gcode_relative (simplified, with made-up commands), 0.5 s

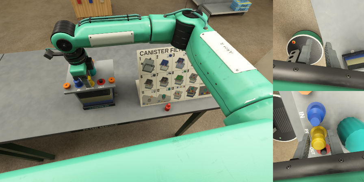R 505 126 203, 0 -1 -100, 100 -3 0, 38. L 401 504 317, -1 0 -100, 88 -48 -1, 28. Base. Camera 125 -10 638, 55 -11 -83, -19 -98 0

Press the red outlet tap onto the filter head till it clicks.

T1 G91 G1 X-2.3 Y-12.4 Z64.4 A0.0 B-0.1 C-1.5 S43.9
